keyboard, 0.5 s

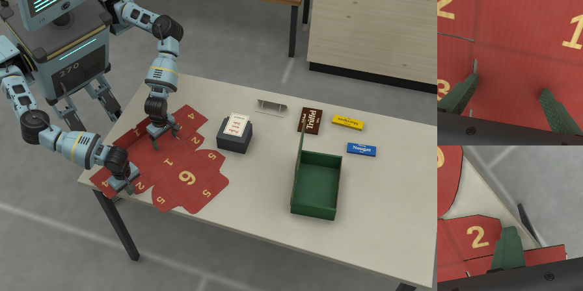R -452 1433 921, -1 100 -1, -70 -1 -71, 0. L -331 1430 1162, 0 100 0, -72 0 -70, 89. Base. Camera 1445, -6 78 62, 100 7 0

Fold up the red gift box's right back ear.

R> d1 r19 w1 i8 l8
